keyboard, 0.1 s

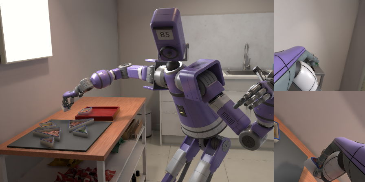R -468 445 1750, -23 93 30, -95 -28 15, 0, tips 16 39 124, 21 55 125, 4 53 125, -12 50 121. L 339 227 884, -83 54 -14, 11 41 91, 96, tips 15 12 123, 21 -106 124, 4 -106 125, -13 -107 122. Base. Camera 550, -1 20 98, 100 3 0

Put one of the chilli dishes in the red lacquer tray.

R> d17 w14 e3
